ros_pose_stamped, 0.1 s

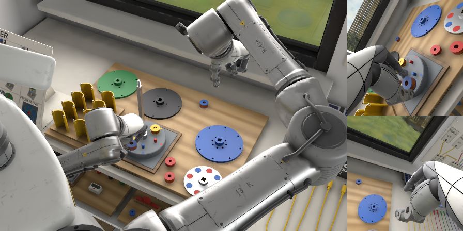R 637 112 386, 0 10 -99, 100 8 1, 28, tips 14 20 134, 16 83 136, 7 47 81, -11 43 72. L 434 276 109, -1 27 -96, -99 -12 -3, 14, tips 15 -29 134, 16 -70 135, 7 -48 68, -11 -47 60. Camera 39 -471 1086, 42 56 -72, 80 -60 0
right_pose: {position: {x: 0.6373, y: 0.1118, z: 0.3859}, orientation: {x: -0.676, y: -0.735, z: -0.039, w: 0.035}}
right_gripper: {position: 0.0284}
right_thumb: {thumb_x: 0.0136, thumb_y: 0.0201, thumb_z: 0.1342}
right_index: {index_x: 0.0163, index_y: 0.0825, index_z: 0.1360}
right_middle: {middle_x: 0.0065, middle_y: 0.0469, middle_z: 0.0806}
right_ring: {ring_x: -0.0108, ring_y: 0.0433, ring_z: 0.0717}
left_pose: {position: {x: 0.4344, y: 0.2760, z: 0.1091}, orientation: {x: -0.741, y: 0.658, z: 0.091, w: 0.098}}
left_gripper: {position: 0.0141}
left_thumb: {thumb_x: 0.0150, thumb_y: -0.0288, thumb_z: 0.1340}
left_index: {index_x: 0.0163, index_y: -0.0700, index_z: 0.1352}
left_middle: {middle_x: 0.0072, middle_y: -0.0482, middle_z: 0.0681}
left_ring: {ring_x: -0.0114, ring_y: -0.0467, ring_z: 0.0605}

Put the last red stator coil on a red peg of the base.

right_pose: {position: {x: 0.6120, y: 0.1196, z: 0.3321}, orientation: {x: -0.652, y: -0.753, z: -0.063, w: 0.065}}
right_gripper: {position: 0.0277}
right_thumb: {thumb_x: 0.0136, thumb_y: 0.0191, thumb_z: 0.1342}
right_index: {index_x: 0.0163, index_y: 0.0795, index_z: 0.1360}
right_ring: {ring_x: -0.0104, ring_y: 0.0432, ring_z: 0.0722}
left_pose: {position: {x: 0.4645, y: 0.2416, z: 0.1042}, orientation: {x: -0.700, y: 0.702, z: 0.085, w: 0.103}}
left_gripper: {position: 0.0000}
left_thumb: {thumb_x: 0.0170, thumb_y: -0.0516, thumb_z: 0.1271}
left_index: {index_x: 0.0201, index_y: -0.0473, index_z: 0.1272}
left_middle: {middle_x: 0.0071, middle_y: -0.0483, middle_z: 0.0681}
left_ring: {ring_x: -0.0113, ring_y: -0.0468, ring_z: 0.0605}
